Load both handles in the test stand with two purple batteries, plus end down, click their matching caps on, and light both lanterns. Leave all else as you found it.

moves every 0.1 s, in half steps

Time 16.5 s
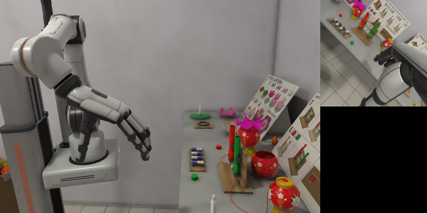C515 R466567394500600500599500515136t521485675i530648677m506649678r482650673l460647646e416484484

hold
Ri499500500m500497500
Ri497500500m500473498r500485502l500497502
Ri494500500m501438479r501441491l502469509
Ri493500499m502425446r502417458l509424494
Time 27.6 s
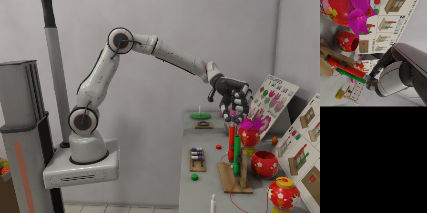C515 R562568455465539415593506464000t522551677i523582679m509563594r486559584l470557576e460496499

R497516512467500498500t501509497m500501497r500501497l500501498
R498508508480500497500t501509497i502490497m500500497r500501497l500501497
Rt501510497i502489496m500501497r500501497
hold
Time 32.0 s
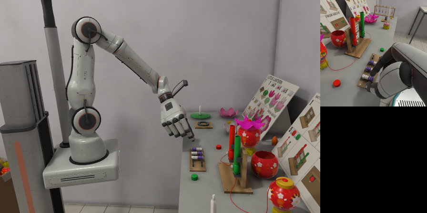C515 R529602499550587494489499401006t521546677i523587678m508562605r486557594l470555585e427484497

hold
hold
Rm499500500
Ri501500500
R500498498m499500500
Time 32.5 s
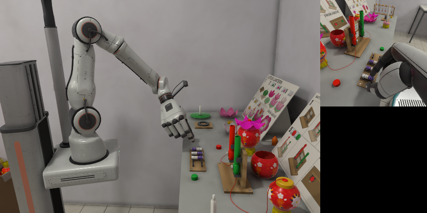C515 R529602499550587494489500401006t521546677i524586678m507562605r486557594l470555585e427484497

R502498499m499500500
Ri501501500
Rm499500500
Ri501501500
hold
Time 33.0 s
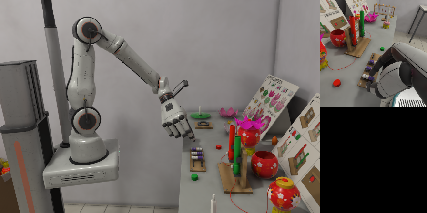C515 R530602499549587494489500401006t521546677i526586678m506562606r486557594l470555585e427484497

R500504492
R505514481m499500500
R509522473i500501501
R508524475500500498500i501501501
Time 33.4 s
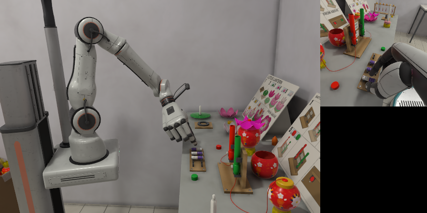C515 R531606495549587494489500401006t521546677i526587678m505562606r486557594l470555585e429485497

R505524481m499499500
R503528486
R502526492
R499522496
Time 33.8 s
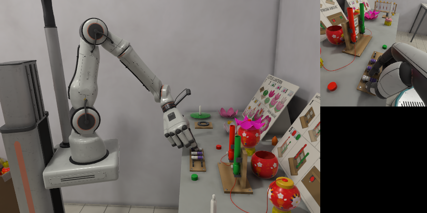C515 R532611493550586494489500401006t521546677i527586679m504562606r486557594l470555585e433486499

R499516498m499500499
Ri501500500
Rm499500500
Rt499499500m499500500
Rm499500500
Rt499505500i500495500
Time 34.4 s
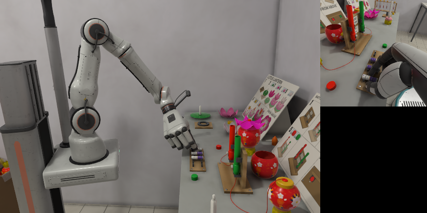C515 R532613492550586495489500401005t522547677i528586679m503562606r486557594l470555585e434486499

hold
Rt499505500i501495500m499500500
Rt499501500i499498499m501500500
Rt499504499i498495498m502500499r500500499l501500499
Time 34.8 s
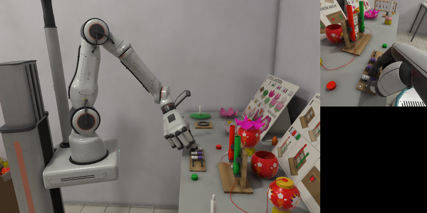C515 R532613492550586495489500401001t523550677i529582679m503562606r486557594l470555585e434486499

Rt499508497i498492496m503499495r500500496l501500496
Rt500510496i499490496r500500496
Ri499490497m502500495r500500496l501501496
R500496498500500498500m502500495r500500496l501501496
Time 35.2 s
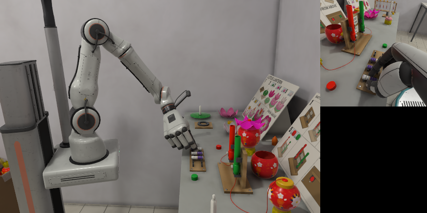C515 R532613492550586494488500401000t522551676i527581678m506561600r486557589l470556581e434486499

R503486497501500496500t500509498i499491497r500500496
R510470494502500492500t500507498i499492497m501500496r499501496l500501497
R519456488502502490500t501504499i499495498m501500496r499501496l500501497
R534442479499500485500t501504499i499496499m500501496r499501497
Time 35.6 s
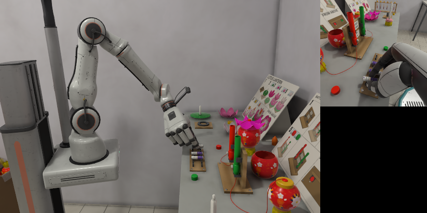C515 R534608492554584495488502401000t520551676i525581678m508562595r486557585l470557577e431485497

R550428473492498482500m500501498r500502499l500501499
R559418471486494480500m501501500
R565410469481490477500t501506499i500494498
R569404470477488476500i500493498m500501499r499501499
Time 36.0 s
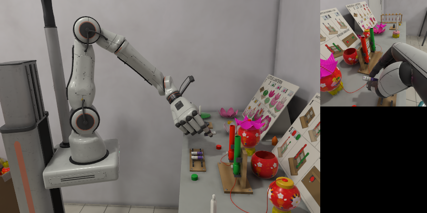C515 R548589485566575491493495400000t520550676i523581678m509563593r486559583l469558575e427484495

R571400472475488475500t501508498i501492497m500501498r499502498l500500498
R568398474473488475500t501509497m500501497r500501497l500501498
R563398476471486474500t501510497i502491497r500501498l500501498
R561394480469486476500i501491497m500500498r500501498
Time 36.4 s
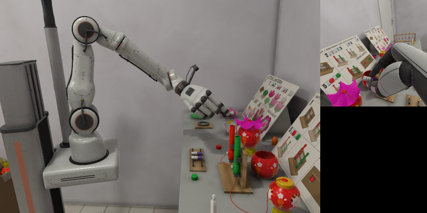C515 R564567479578561485501476403000t520551676i523581678m509564590r486560580l469559573e427484494

R560392484467486475500
R557390487465486475500
R552388490464486473500
R548388497462484472500t500509497
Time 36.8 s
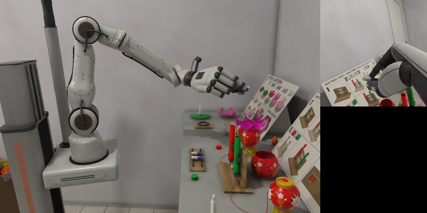C515 R577542475589542481504452413000t520551676i523581678m509564589r486561580l469559573e429484493

R545386501459484473500
R539386508457482475500
R534386512455482474500
R530386520451480474500
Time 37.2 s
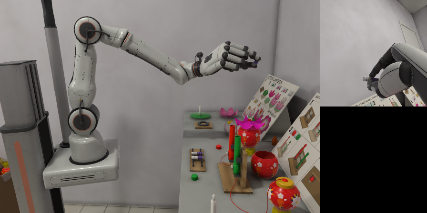C515 R587516477596520483504425434000t519551676i523581678m509564589r486561580l469559572e431485492

R526390527447478475500
R519400533442478476500
R510416535444478478500
R503432538443476480500
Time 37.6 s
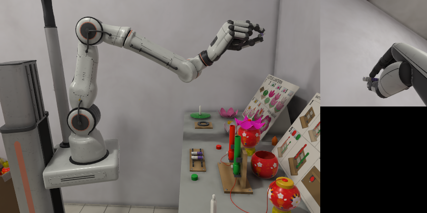C515 R592493484600500493498405470000t518551676i523581678m509564589r486561580l469559572e434485491

R498450541440476483500
R495472538441478488500
R489490534441478490500t500508498
R487508528440476493500
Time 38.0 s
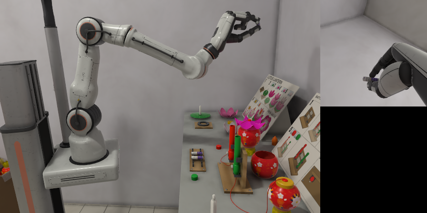C515 R591485492599492509491401509000t518551676i523581678m509564589r486561580l469559572e436486488

R485526519439478497500
R482544508437478503500
R480560497438480508500
R480574483440480510500
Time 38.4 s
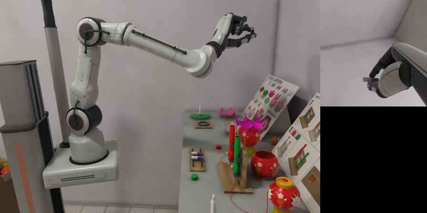C515 R588494497596502527486418556000t517551676i523581678m509564589r486561580l469559572e437486484

R477584470439482514500
R474592455440484518500
R471594441443486521500
R470594431447488522500
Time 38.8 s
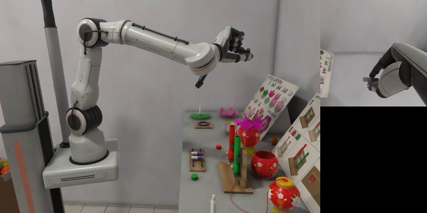C515 R582516488591526532485449585000t517551676i523581678m509564589r486561580l469559572e440488479

R469586424449490523500
R469580418453494523500
R468576414455494524500
R464572411457496524500
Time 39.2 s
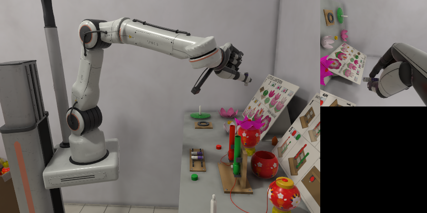C515 R575536469583551523485480597000t517551676i523581678m509564589r486561580l469559572e442489474

R464566411461498523500
R461564406461498523500
R462560404463498526500
R464552411467498525500
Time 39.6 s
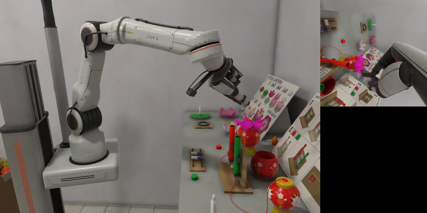C515 R566552447572569509484505599000t517551676i523581678m509564589r486561580l469559572e445491469

R468548420470500521500
R474540438477500517500
R485532459486500513500
R495522478492502508500
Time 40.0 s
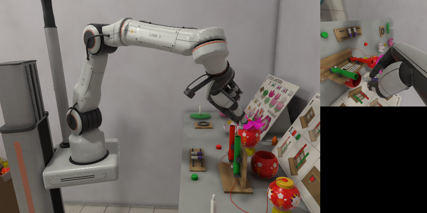C515 R560562432563578498481518596000t517551676i523581678m509564589r486561580l469559572e449494465

R499510494
hold
Rt502508498i501492498
Rt503504499i501496499
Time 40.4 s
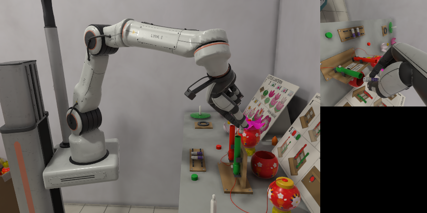C515 R560563431562579496482520596000t517551676i523581678m509564589r486561580l469559572e449494465

Rt503503499m500499502r500499502l501499502
Ri500496499m500499504r500499503
R497496503t501504499m500499504r500499503l501499503
Rm500500503l501499502
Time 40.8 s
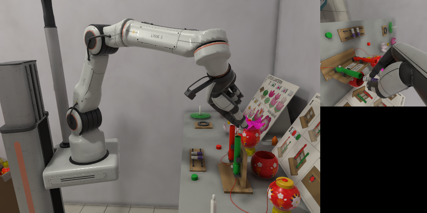C515 R560563431561579496482520596000t519550676i523581678m509563593r486560583l469558575e449494465

hold
hold
R495502497512504503500
R489506493524510504500
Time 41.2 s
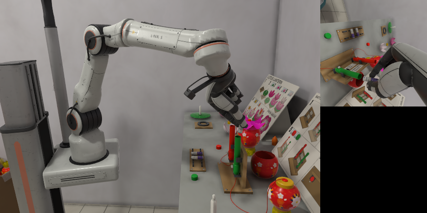C515 R560563431561579497483516597000t519550676i523581678m510563594r486559583l469558576e449494464

R492508492518508502500r500500501
R496510499t500506499i501494498r499500500
R500508502i501493498m500500498r500501499l500501499
R500508502t501504499i501496499m500500499
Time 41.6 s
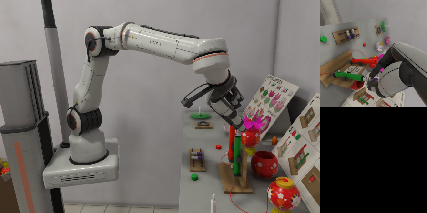C515 R559566430560580502486508599000t519550676i523581678m510563594r486560583l469558576e450496462

R498504501503500497500l501500500
R498504501506500493500m500500501r500499501
R494506499512500484500l501499501
R489508495519500474500
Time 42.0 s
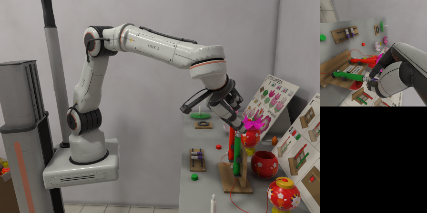C515 R559567431564576506486504599000t519550676i523581678m510563594r486559584l470558576e449495461

R486510490522500468500m499500501
R485512492524500469500t501506499i501495498m499500500
R487514495524498471500t501507498i501494498m500500498r499501498l500501499
R489516495519498474500t501508498i501493498m500500497r499501497l500501498
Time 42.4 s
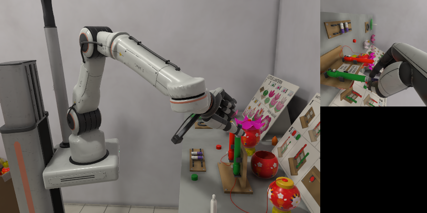C515 R557568429580557517486491599000t519551676i524580678m509563594r486559584l470558576e447496456

R495510497512500484500t502509497i501492497m500501497r500501497l500501497
Rt502509497i501491497m500501497r500501497l500501498
Rt501508498i501492498
Rt500505499i500495499
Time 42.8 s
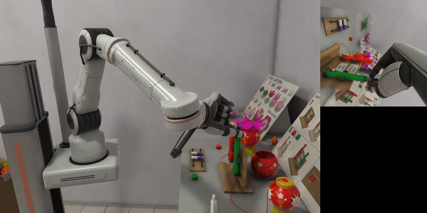C515 R557569429584551520485486598000t519551676i523580678m509564590r486561580l469559573e447498454

Rt501503499i500498499m500500501r500500501
Rt500501499i500499499m500500501r500500501
Rt501500500i500500499r500500499
Rt500499500i500501500r500500499
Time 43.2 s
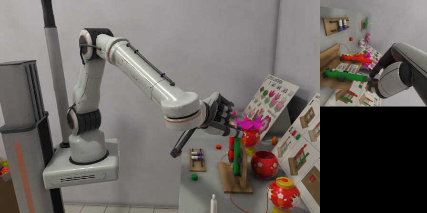C515 R557569429584551520485487598001t519550676i523581678m509564591r486560580l469559573e447498454

Rt500499500i500502500
Rt500498500i500503500
hold
Ri500502500m500499501r500500501l500499501
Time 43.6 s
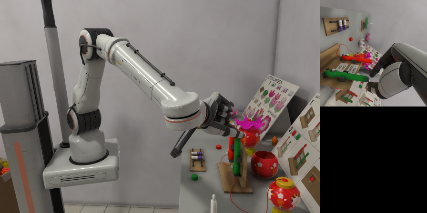C515 R557569429584551520485487598005t519547676i523584678m509564591r486560580l469559573e447498454

Rt501499500i499502500m500500503r500500504l501497504
Rt502499500m500497506r500498505l500499503
Ri499502500m500499505r500495506l501498508
Rm500497507r500497506
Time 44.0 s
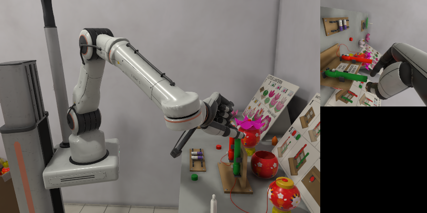C515 R557569429584551520485487598006t520546676i522586678m509562596r486557586l469557578e447498454

Rt501500500m500498506r500498505l501500504
R495496503m500499505l501500503
R485486511497502503500m500500503r500500503
R474476520498502510500m499501502r500501502
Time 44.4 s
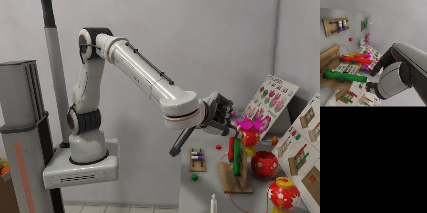C515 R556569429584551520485487598005t521546676i522587678m509560602r486555591l470556583e446496456

R468488546500500527500m499501502r500501502l500500501
R466512570501498546500r500501502
R469532583501498556500m500501502
R467542585499500562500
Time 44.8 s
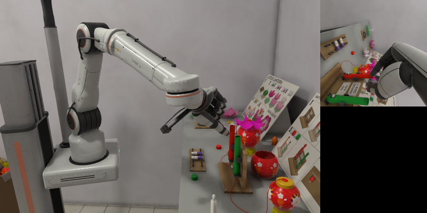C515 R548572443564574519490483598006t521546676i522587678m509561605r486557594l470556585e443492464

R466548578495502563500m500501501
R466550572493504562500
R465552568489508561500
R467554558484510558500
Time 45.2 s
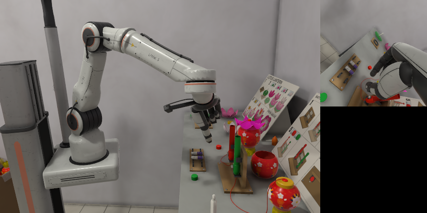C515 R538585459523596513502486599006t521546676i522587678m509562605r486557594l470556585e446492470

R472558549483510553500
R479558536485508544500
R487552521490506531500
R493542511498504518500
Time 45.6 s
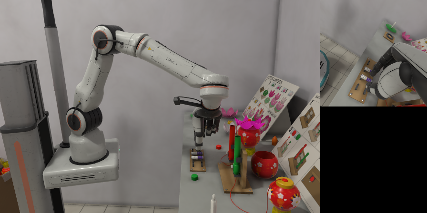C515 R532598466489599501510500599006t521546676i522587678m509562605r486557594l470556585e454495472

R497524503500502508500
hold
hold
hold
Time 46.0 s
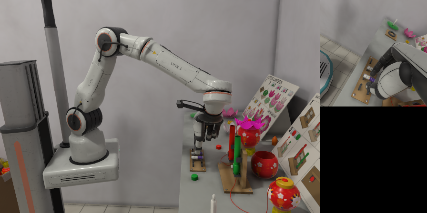C515 R532601467485599501511500599006t521546676i522587678m509562605r486557594l470556585e457496471

hold
hold
hold
R498498500
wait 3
R502508511
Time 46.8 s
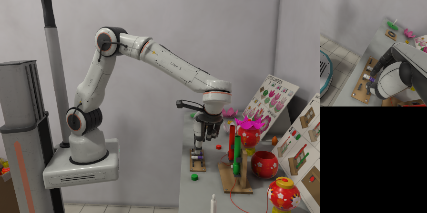C515 R532601467486599501511500599006t521546676i522587678m509562605r486557594l470556585e457496471

R505518520
R507526522500498498500
R506528518
R503528513
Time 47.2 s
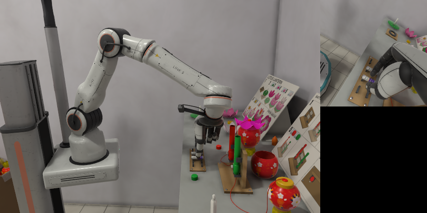C515 R533606470486599502510500599006t521546676i522587678m509562605r486557594l470556585e459497472

R500526508
R499524504
R500518502
R500510502
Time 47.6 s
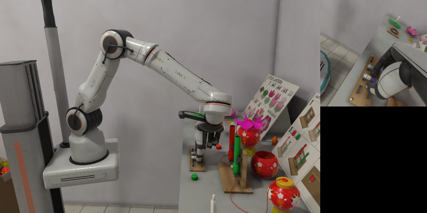C515 R534612472486599502510500599006t521546676i522587678m509562605r486557594l470556585e461499471

hold
hold
hold
Rt500504500i500497500
hold
